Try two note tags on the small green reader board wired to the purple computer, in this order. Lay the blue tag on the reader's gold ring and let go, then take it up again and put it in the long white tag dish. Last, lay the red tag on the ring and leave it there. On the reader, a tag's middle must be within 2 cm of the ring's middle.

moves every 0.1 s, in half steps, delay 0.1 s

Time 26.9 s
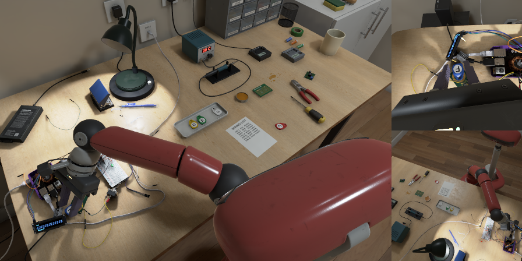C551 R416672316463580453421500562035e521637317

R499472497
R503480499
R503488499
hold
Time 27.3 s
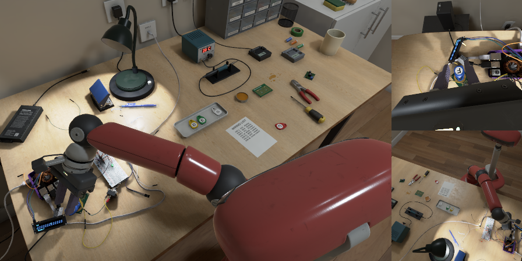C551 R416667315463580453421500562035e520638317

hold
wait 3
R503500502
hold
hold
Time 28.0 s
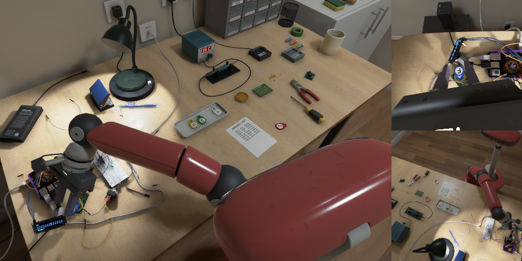C551 R416668316463580453421500562035e520638317

hold
R503514499
R503530499
R504534500
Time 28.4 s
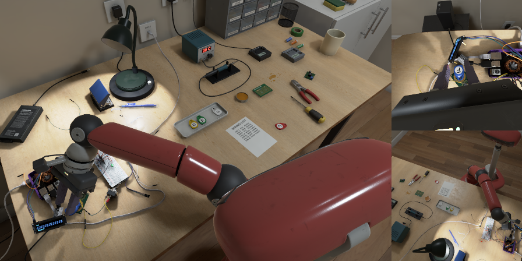C551 R416671316463580453421500562035e521638317

R508526503
R507514504
R503506502
hold
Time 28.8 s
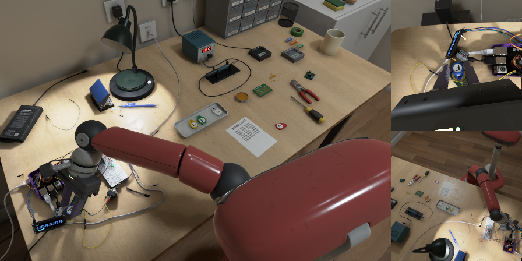C551 R417675316463580453421500562035e522636317

R503500499
hold
hold
R501498498500500500465
hold
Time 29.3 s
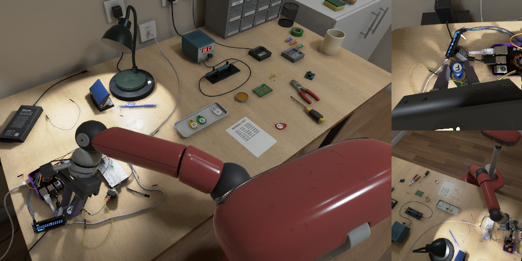C551 R417675316463580453421500562034e522636317

hold
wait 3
R501496498
R499492497
R499478497
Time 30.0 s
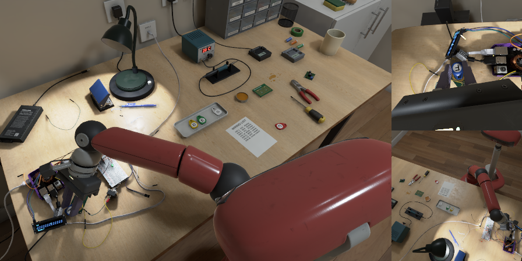C551 R417674316463580453421500562026e522637317

R503464502
R523450519500506500500
R544444539500512500500
R564446556500518500500
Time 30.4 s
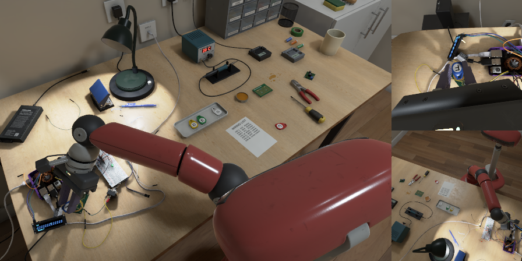C551 R419667318462580454423500564026e525634317

R574456567500520500500e560452498
R579466573500522500500
R581474574500524500500
R581484574500524500500
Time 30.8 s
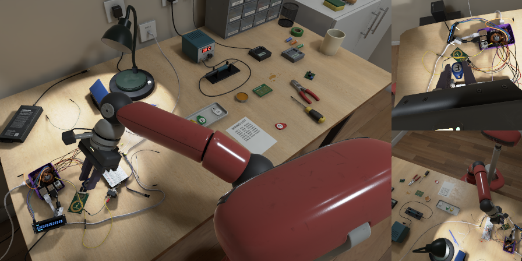C551 R434658332455580460433500574026e540623317

R583490575501524498500
R583496575501526498500
R584498573501526498500
R584498573500526500500
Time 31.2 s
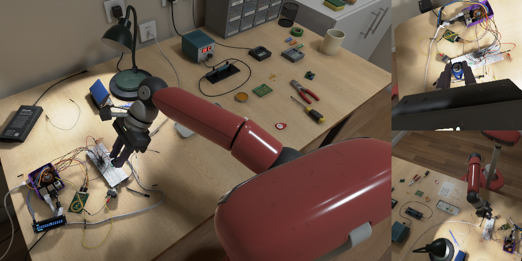C551 R451657348449580468448500585026e553617315

R584498573500526500500
R583498575500526500500
R583498575501526498500
R585500576501526498500
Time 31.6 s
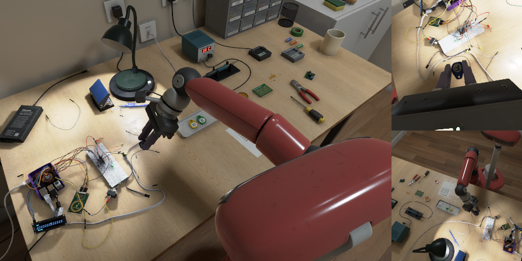C551 R467657364444580478465500593026e562614314

R586502574500524500500
R586502574500526500500
R584502573500526500500
R584504573501526498500
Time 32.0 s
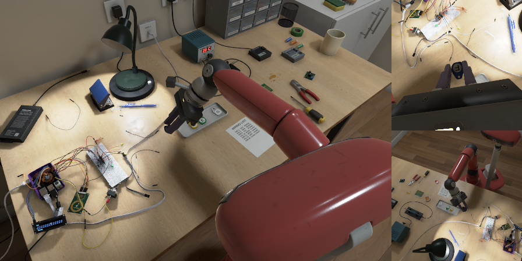C551 R487658382441580490485501599026e568613314

R584504573503526499500
R586506574502526501500
R586508574500526500500
R581516571500524500500
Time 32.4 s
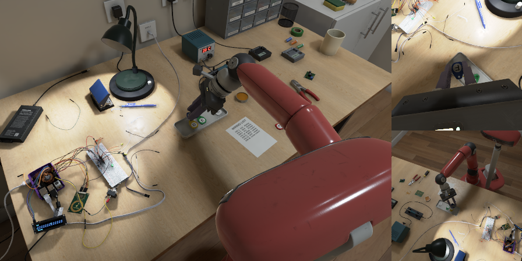C551 R502659396440580500501500600026e571612315

R571524563501522498500
R548534540501514498500
R523538516500508500500
R504528500
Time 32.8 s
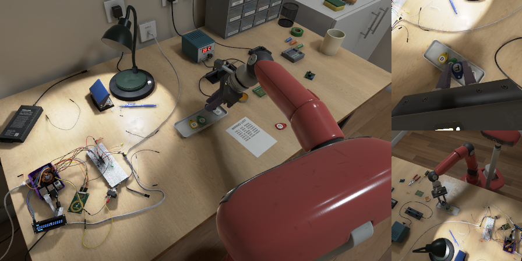C551 R514665407441580508513500599026e572613318

R501512498
hold
hold
hold
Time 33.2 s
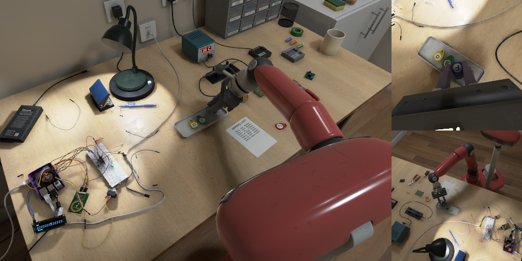C551 R514668407441580508514500599026e572613318

hold
hold
R499498497
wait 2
R502496497
hold
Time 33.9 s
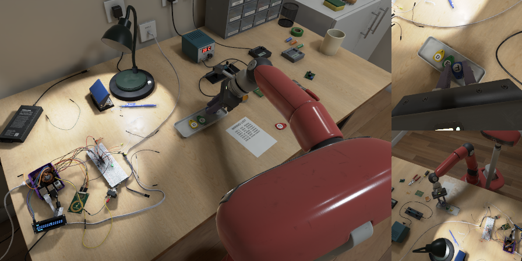C551 R514667407441580508514500599026e572613318

R501500498
R500510496
R501520494
R501522494
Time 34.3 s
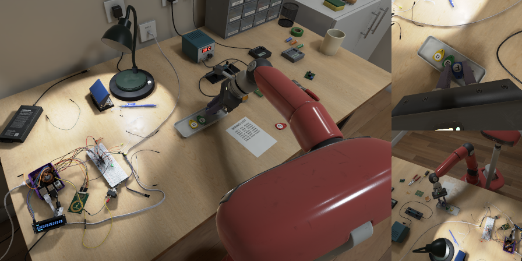C551 R514670406441580508514500599026e572613318

R502520497
R501516498
R501510498
R501506498
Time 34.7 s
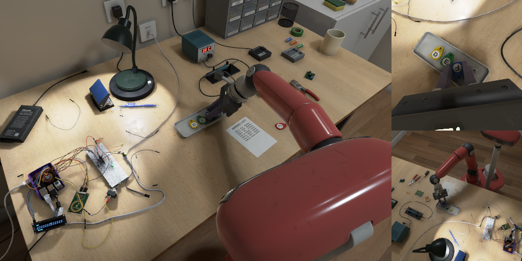C551 R514673406441580508514500599026e572613318

hold
hold
R501500498
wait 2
R503498499502500501510
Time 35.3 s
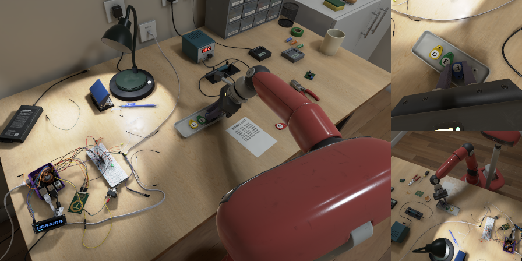C551 R514674406440580508514500599026e572613318

R503498499502500501506
hold
R501498498
hold
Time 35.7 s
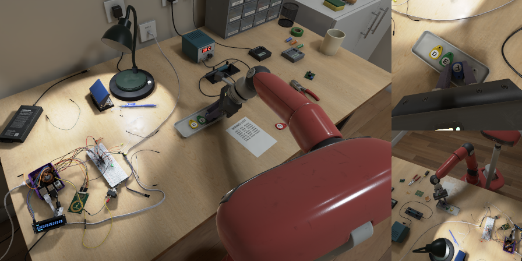C551 R514674406440580509514500599032e572613318

hold
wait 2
R501482498
R507462497
R526444495501496498500
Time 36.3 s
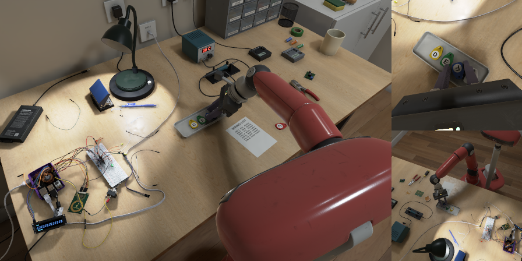C551 R514671406440580509514500599032e573613317

R551436494499490497500
R578442492499486497500
R596454489499482497500
R606468493499482497500
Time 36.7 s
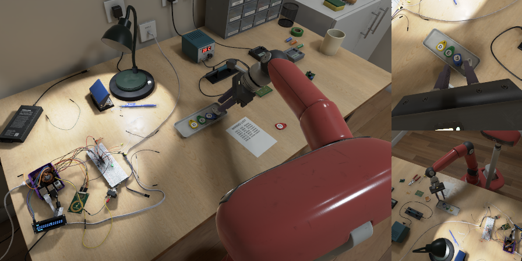C551 R529660405441581504505500600032e576612316

R608478497500480496500e503504521
R609488502500480496500
R608494501500478496500
R612498499499480494500
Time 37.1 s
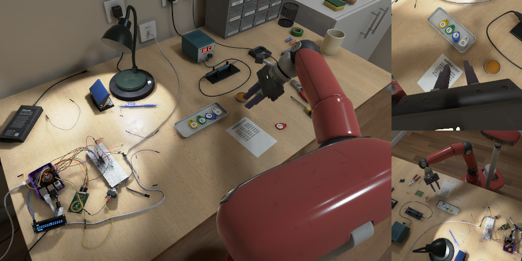C551 R551657405444583496491499600032e577613321

R611498489500480496500
R610498479499480497500
R608500473499480497500
R601512471500482496500
